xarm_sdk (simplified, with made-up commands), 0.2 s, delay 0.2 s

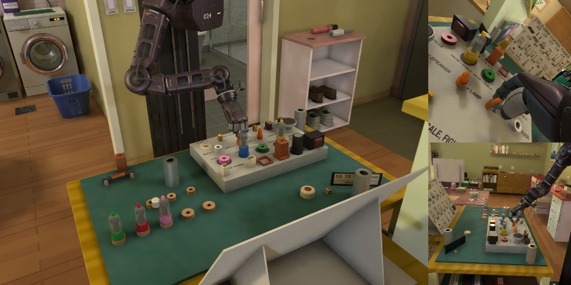R 381 -190 87, 1 0 -100, 92 -38 0, 7, tips 12 29 104, 19 49 105, 6 49 105, -9 36 47, -18 35 43. Base. Camera 999 -1020 640, -58 66 -49, 76 64 -4
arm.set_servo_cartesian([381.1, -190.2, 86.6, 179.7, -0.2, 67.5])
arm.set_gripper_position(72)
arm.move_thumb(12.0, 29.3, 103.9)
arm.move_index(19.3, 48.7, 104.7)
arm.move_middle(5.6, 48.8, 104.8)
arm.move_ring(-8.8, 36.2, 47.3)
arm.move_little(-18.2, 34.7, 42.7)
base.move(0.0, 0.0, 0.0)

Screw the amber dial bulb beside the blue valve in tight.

arm.set_servo_cartesian([381.3, -190.4, 86.2, 179.7, -0.2, 99.2])
arm.set_gripper_position(142)
arm.move_thumb(12.1, 26.3, 103.9)
arm.move_index(19.3, 51.8, 104.7)
arm.move_middle(5.6, 52.8, 104.9)
arm.move_ring(-9.0, 36.4, 47.2)
arm.move_little(-17.8, 34.7, 42.7)
